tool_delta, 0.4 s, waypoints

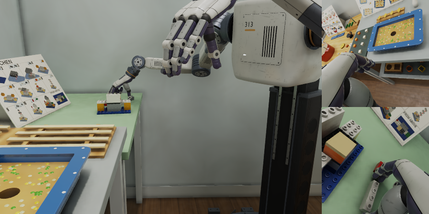R -215 365 1473, 0 100 0, -99 0 -14, 71, tips 15 4 124, 24 90 125, 6 90 125, -10 40 66, -22 39 60. L 58 65 523, 0 100 0, 82 0 58, 96, tips 15 12 123, 21 -106 124, 4 -106 125, -13 -107 122, -28 -104 102. Base. Camera 1150, 0 26 96, 100 1 0

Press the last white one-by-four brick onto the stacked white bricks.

R500500504500500500498t500502500i500498500m500498500r500499499l500500500 L500500500
